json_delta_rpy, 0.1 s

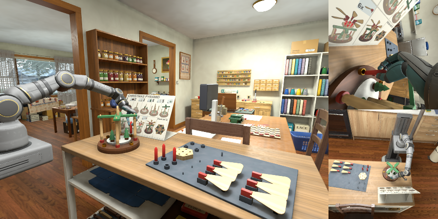R 583 -160 946, -38 -19 -90, 39 -92 3, 7, tips 12 30 104, 20 50 105, 5 51 105. Base. Camera -148 -849 1190, 84 52 -16, 53 -85 0

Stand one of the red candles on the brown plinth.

{"arm": {"position": {"x": -0.3, "y": -0.2, "z": -0.5}, "rotation": {"roll": -0.2, "pitch": -0.3, "yaw": -0.6}, "grip": 0.00}}
